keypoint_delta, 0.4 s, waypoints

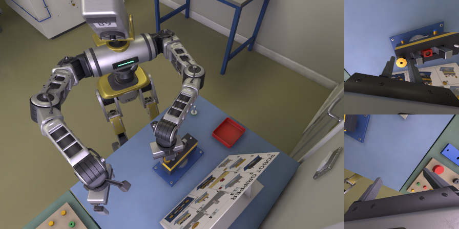R -211 772 227, 0 100 0, -1 0 -100, 110. L -17 824 377, 0 100 0, 95 0 31, 35. Base. Camera 965, 0 81 58, 100 0 0

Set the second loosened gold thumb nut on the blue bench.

R500500500 L500500500475500504525500497 B499500500
